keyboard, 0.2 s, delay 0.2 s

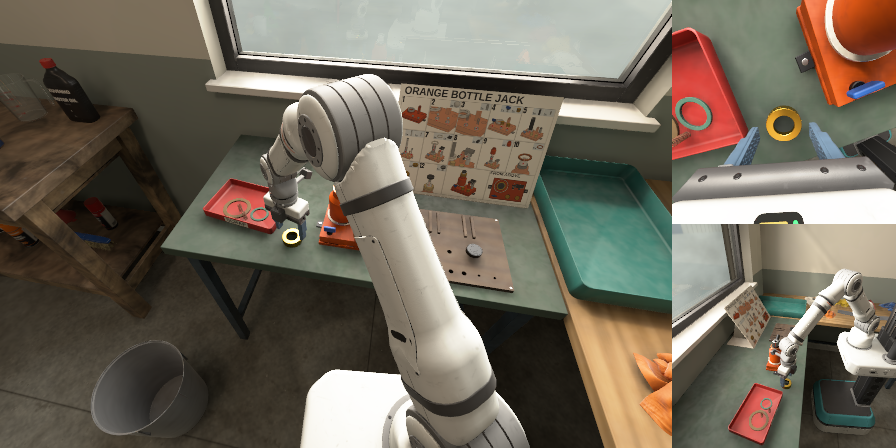R -128 647 543, 0 100 1, 86 0 -50, 70. Base. Camera 684, 0 75 66, 100 0 0

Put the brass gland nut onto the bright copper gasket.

> f14 x26
